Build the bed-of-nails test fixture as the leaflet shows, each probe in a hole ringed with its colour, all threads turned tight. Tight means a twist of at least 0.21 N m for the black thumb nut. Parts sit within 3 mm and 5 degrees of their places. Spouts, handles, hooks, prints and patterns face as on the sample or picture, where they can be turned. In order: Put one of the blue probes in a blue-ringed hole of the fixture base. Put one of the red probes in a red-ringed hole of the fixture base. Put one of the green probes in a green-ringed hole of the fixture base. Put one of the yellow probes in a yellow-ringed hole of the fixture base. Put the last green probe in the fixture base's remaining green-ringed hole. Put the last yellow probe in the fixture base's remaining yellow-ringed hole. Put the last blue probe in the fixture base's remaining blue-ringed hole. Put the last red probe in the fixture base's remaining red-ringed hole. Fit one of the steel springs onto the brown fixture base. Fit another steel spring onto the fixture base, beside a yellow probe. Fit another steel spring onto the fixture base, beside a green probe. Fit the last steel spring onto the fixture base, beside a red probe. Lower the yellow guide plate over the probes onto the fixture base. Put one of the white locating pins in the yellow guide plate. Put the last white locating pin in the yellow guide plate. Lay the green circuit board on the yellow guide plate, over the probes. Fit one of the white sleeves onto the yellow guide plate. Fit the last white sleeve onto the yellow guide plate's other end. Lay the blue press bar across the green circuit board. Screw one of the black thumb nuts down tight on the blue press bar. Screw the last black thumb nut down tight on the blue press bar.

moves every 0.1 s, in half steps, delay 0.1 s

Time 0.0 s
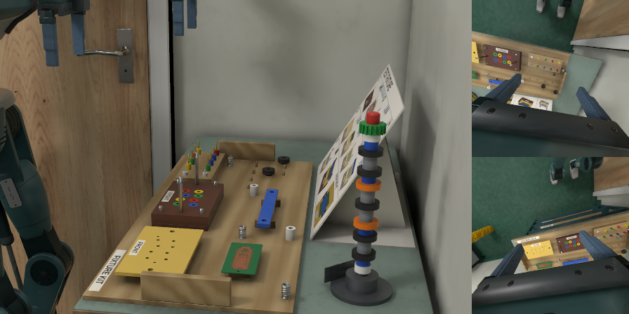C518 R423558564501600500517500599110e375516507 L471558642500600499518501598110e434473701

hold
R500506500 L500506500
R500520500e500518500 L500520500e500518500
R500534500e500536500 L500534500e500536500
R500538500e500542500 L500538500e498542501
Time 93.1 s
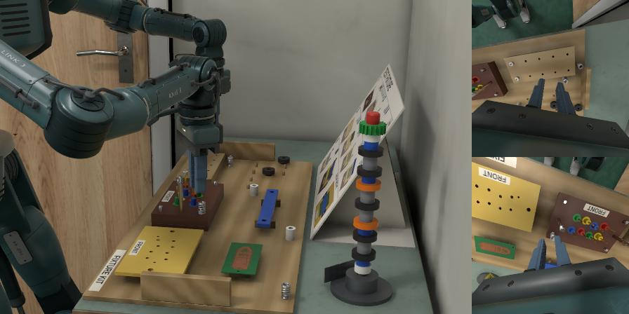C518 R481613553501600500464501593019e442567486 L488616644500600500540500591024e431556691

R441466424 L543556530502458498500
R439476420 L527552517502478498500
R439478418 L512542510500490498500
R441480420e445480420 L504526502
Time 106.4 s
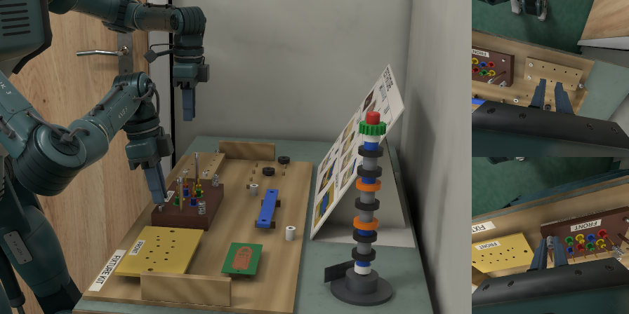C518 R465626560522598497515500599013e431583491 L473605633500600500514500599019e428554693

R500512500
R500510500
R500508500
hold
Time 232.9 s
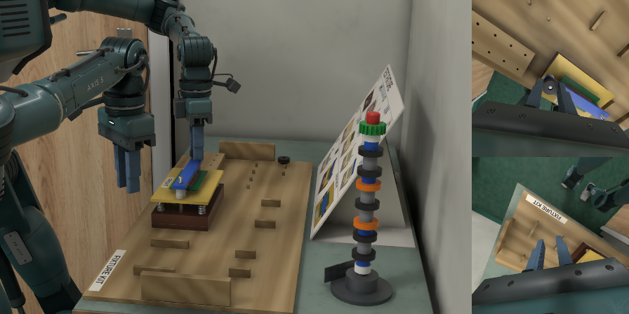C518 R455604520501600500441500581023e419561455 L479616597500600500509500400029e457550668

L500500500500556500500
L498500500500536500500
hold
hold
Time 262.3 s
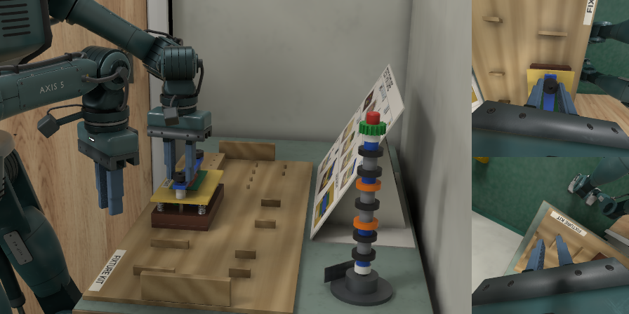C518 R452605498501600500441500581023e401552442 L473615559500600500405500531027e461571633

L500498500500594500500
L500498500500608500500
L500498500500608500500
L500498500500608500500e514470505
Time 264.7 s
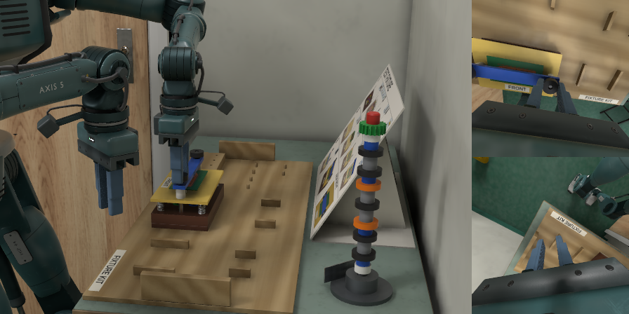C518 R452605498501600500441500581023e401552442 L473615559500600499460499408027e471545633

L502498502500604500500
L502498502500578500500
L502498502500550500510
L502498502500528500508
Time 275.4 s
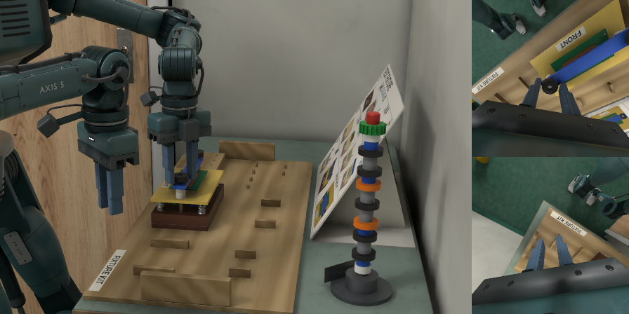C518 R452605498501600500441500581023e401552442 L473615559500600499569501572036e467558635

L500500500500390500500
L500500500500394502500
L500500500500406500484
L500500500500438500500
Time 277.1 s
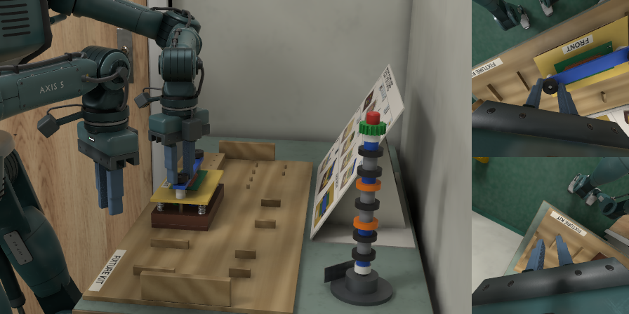C518 R452605498501600500441500581023e401552442 L473615559500600500583501555029e468555635

L500500502500606500500e508476498
L500500502500606500500
L500500502500606500500
L500500502500606500500
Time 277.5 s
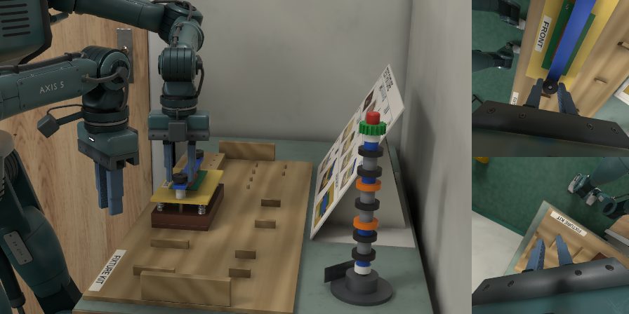C518 R452605498501600500441500581023e401552442 L473615559500600499598500478029e469551634

L500500502500604498500
L500500502500606498500e506478496
L500500502500606498500
L500500502500606498500
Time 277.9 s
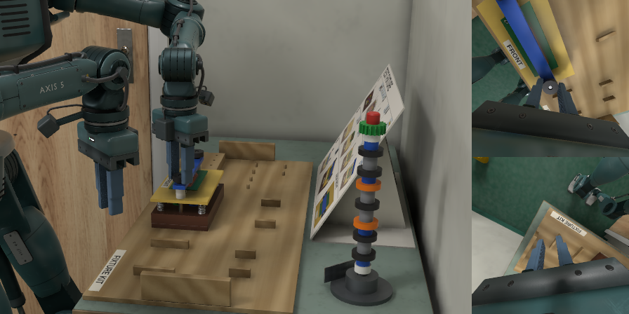C518 R452605498501600500441500581023e401552442 L473615559500600499552500415029e471547634

L500500502500606498500
L500500502500606500500
L500500502500606500500
L500500502500606500500e504480498
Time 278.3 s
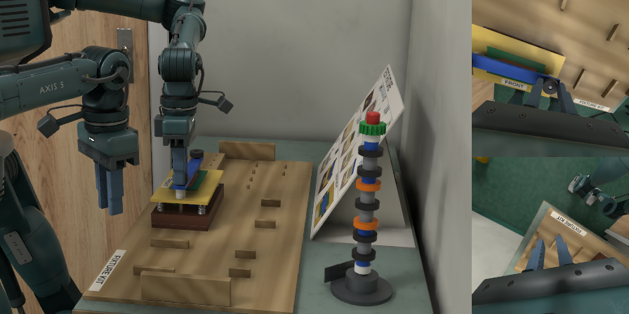C518 R452605498501600500441500581023e401552442 L473615559500600499475499403029e471545633

L500500502500606498500
L500500502500600498500
L500500502500562500500
L500500502500524500500
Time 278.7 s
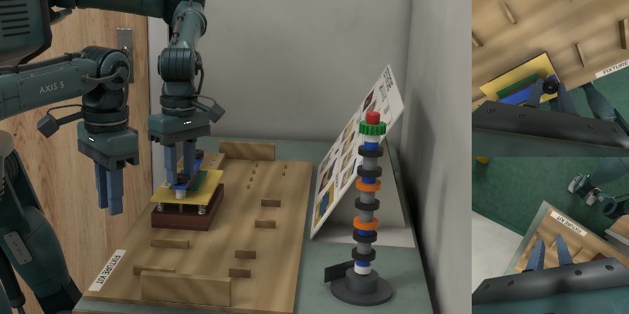C518 R452605498501600500441500581023e401552442 L473615559500600499417499445029e472542633

L502500502
hold
L502500502502508500500
L502500502502542500500
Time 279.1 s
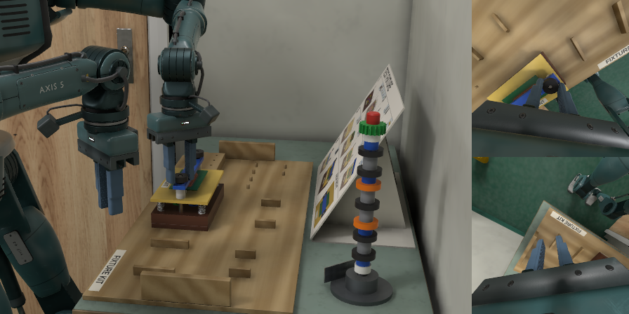C518 R452605498501600500441500581023e401552442 L473615559500600499414499449029e472542633

L502500502500570500500
L502500500500552498500
L502500500500520498500
L502500500500504500490
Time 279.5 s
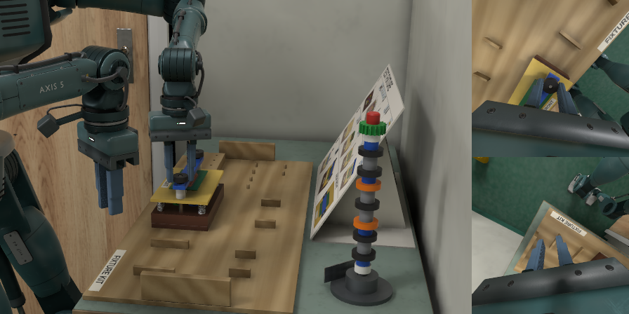C518 R452605498501600500441500581023e401552442 L473615559500600499402500482027e472542633

hold
hold
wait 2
L502500500500500500510
L502500500500500500509
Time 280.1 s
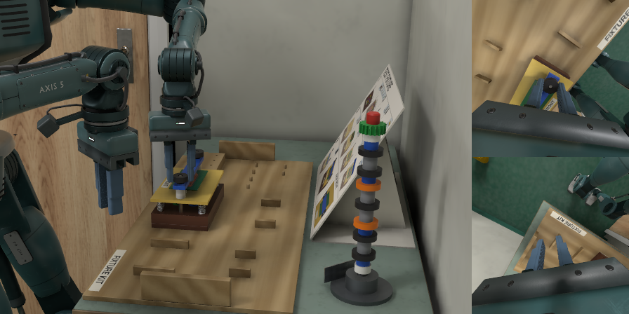C518 R452605498501600500441500581023e401552442 L473615560500600499402500483032e472542633

hold
hold
L498500498500476500500
L498500500500432500500e500500500
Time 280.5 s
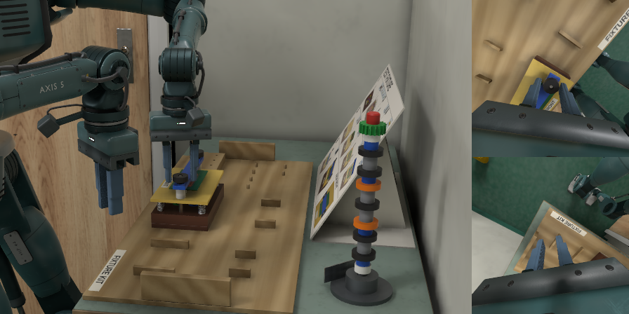C518 R452605498501600500441500581023e401552442 L473615559500600499403500476036e472542633

L500500500500402500500
L500500500500392500500
L500502500500396500500
L500502500500400500500
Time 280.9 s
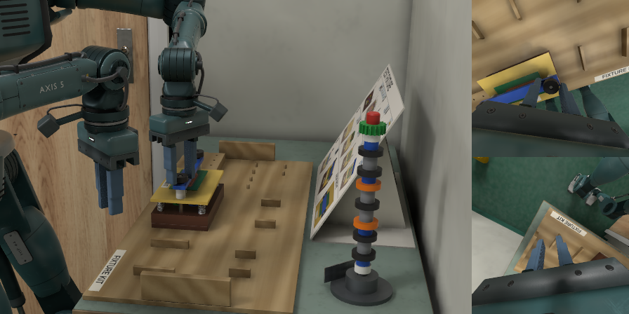C518 R452605498501600500441500581023e401552442 L473616559500600499448499415036e471544633

L500500500500424500484
L500500500500460500500
L500500500500486500500
hold
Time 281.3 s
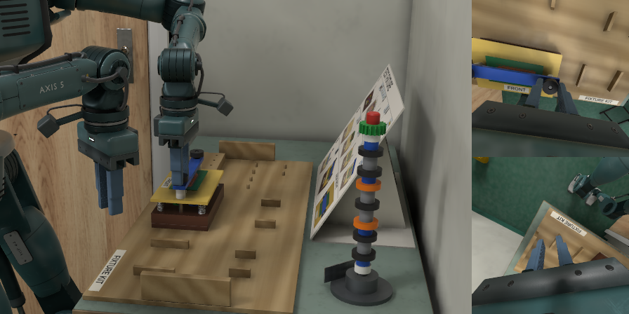C518 R452605498501600500441500581023e401552442 L473616559500600499482499402029e471546633

hold
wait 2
L500500502500524500500
L500500502500548500500e502488500
L500500502500556500500
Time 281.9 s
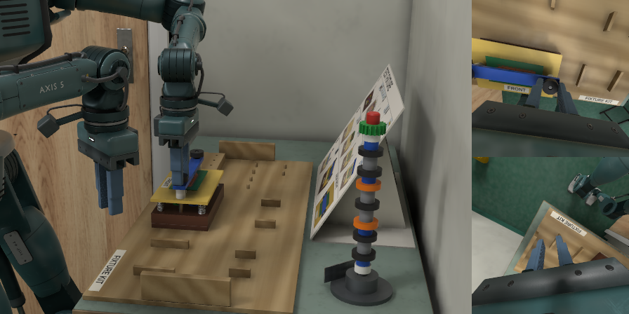C518 R452605498501600500441500581023e401552442 L473616559500600499471499404029e471545633

L500500502500554500500
L500500502502534500500
hold
L500500502500504500490
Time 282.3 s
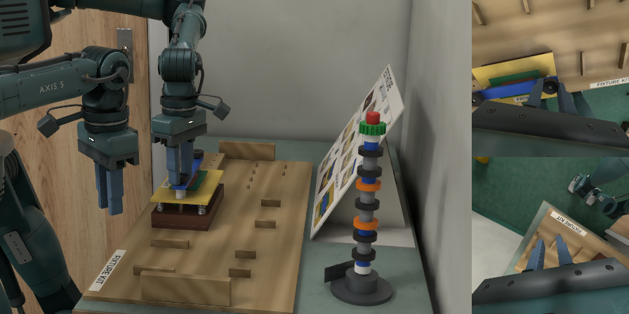C518 R452605498501600500441500581023e401552442 L473616559500600499445499417027e471544633

hold
hold
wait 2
L500500502500544500500
L500500502500580500500
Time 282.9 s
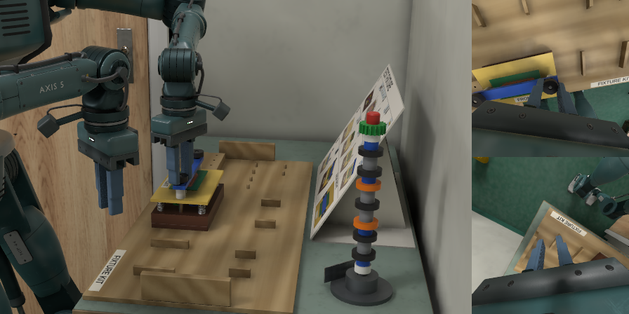C518 R452605498501600500441500581023e401552442 L473616559500600499435499424027e471544633

L500500502500562500500
hold
hold
hold
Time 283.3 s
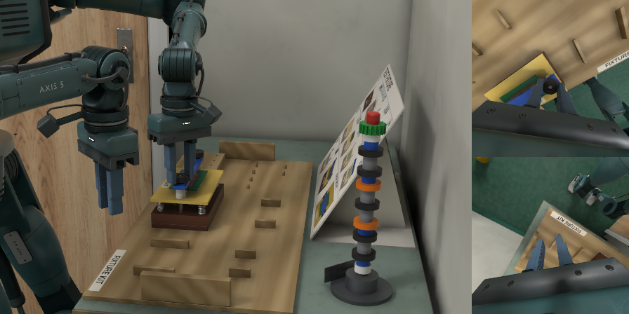C518 R452605498501600500441500581023e401552442 L473616559500600499418499443027e471543633

L500500502500504500511
hold
hold
hold
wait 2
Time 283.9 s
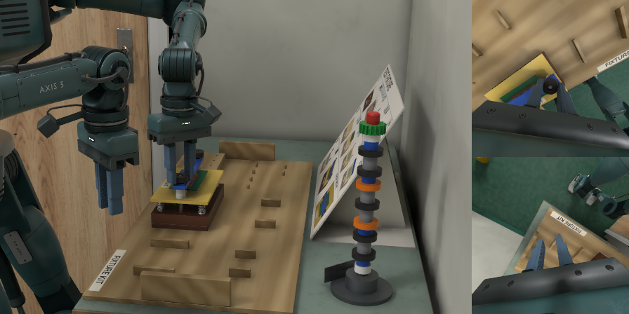C518 R452605498501600500441500581023e401552442 L473616559500600499417499444036e471543633

hold
hold
Le504480494
Le507452486
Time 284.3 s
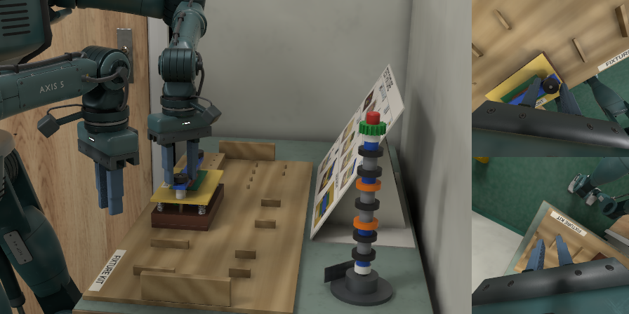C518 R452605498500600500441500581023e401552442 L473616559500600499417499445038e472541633

Le507436480
L502498500e505434476
Le501436470
Le497434468
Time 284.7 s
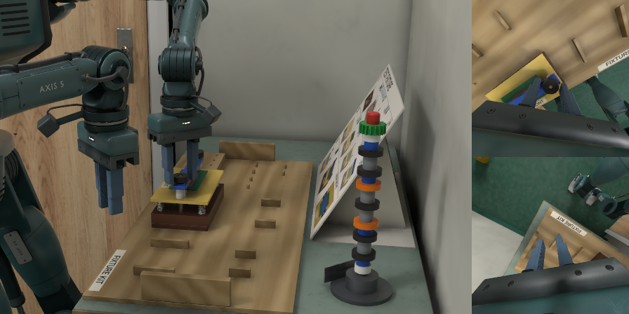C518 R452605498501600500441500581023e401552442 L473615559500600499417499445038e473527627

L500498502e493438466
L500486502e493454480
L500472502e496468500
L499454514
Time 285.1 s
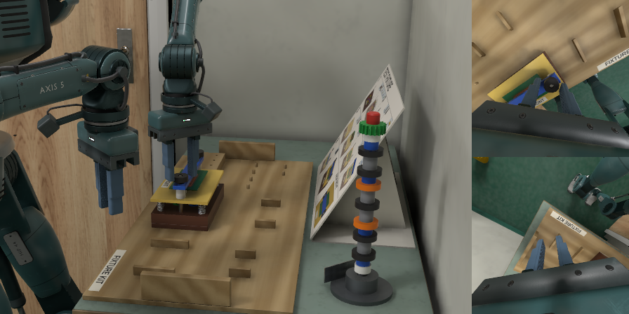C518 R452604498501600500441500581023e401552442 L473611560500600499416499445038e471516623

L499434530
L496438552
L495454572e483462575
L495474586502498500500e479472581
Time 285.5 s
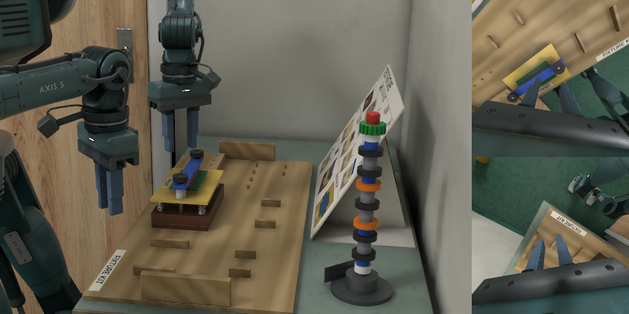C518 R452605498500600500441500581023e401552442 L473599573500600499417499445038e469508637

L496492590e479494587
L498500594
L498502596502498502500
L496502596
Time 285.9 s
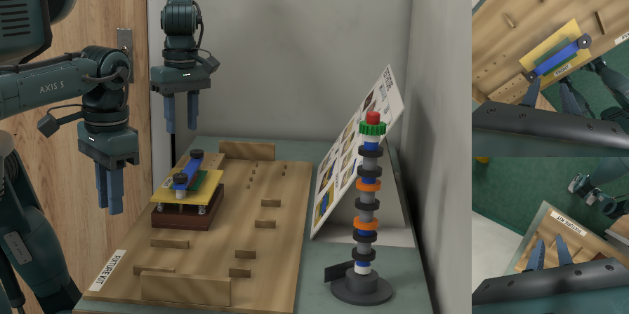C518 R452605498501600500441500581023e401552442 L472599594500600500417500444038e463507657

L496502594
L496500592e449504580
L494500592e441506580
L494500592500500500500e433514581
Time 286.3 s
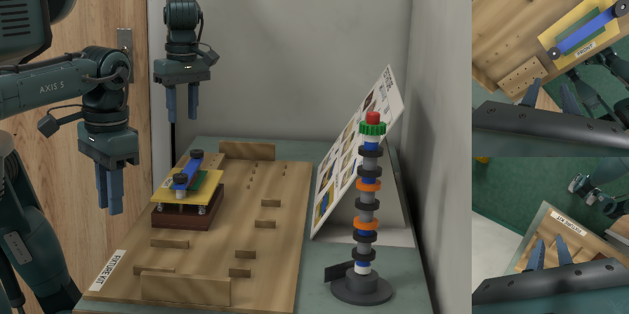C518 R452605498500600500441500581023e401552442 L471599612500600500417500444038e451509676

L494500592e427524579
L493500584e431524565
L495504572e440518548
L498510546e465506525
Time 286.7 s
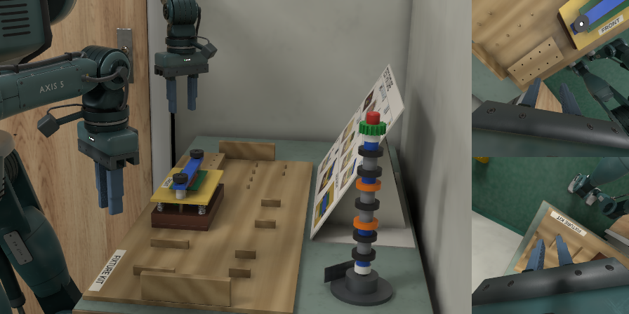C518 R452605498501600500441500581023e401552442 L470599631500600500418500443038e436514691

L501514520e492492504
L500512506e504490496
Le504494496
hold
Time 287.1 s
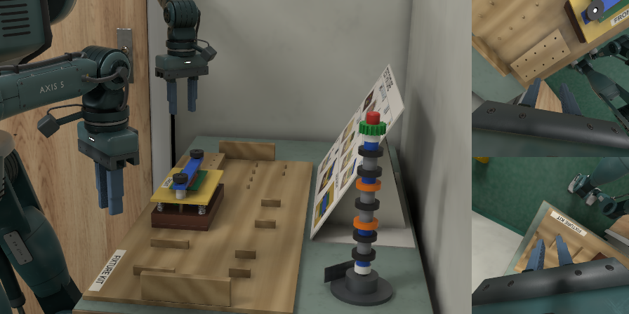C518 R452605498501600500441500581023e401552442 L470602633500600500417500444038e435513691

hold
hold
hold
hold
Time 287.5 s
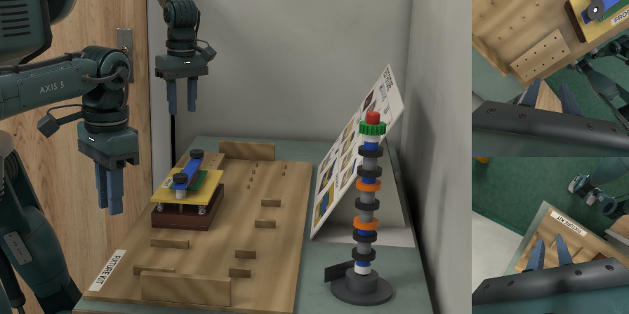C518 R452605498501600500441500581023e401552442 L470601633500600500418500443038e435513691

hold
hold
hold
hold
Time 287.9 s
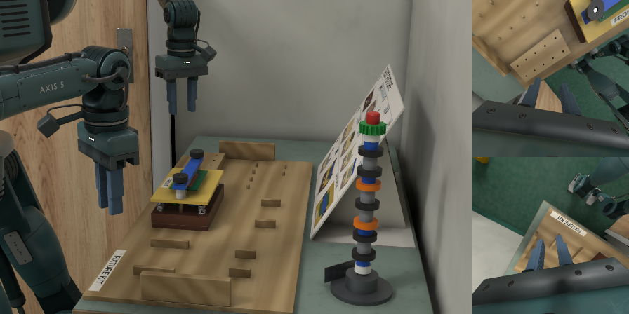C518 R452605498501600500441500581023e401552442 L470601633500600500418500443038e435513691

done
